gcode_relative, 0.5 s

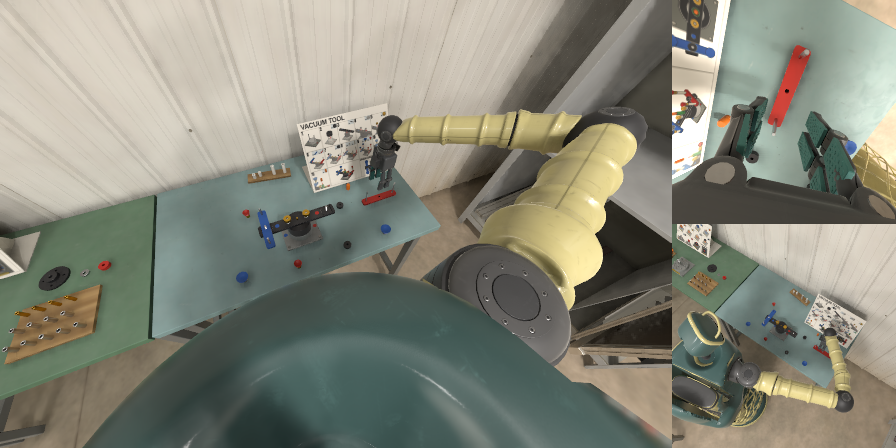R 570 -550 128, 0 1 -100, -99 10 0, 53. Base. Head -33 57. Camera 109 -40 804, 46 -30 -84, -54 -84 0

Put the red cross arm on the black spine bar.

G91 G1 X-2.2 Y-20.0 Z-25.8 A0.3 B-0.3 C-3.5 S52.7
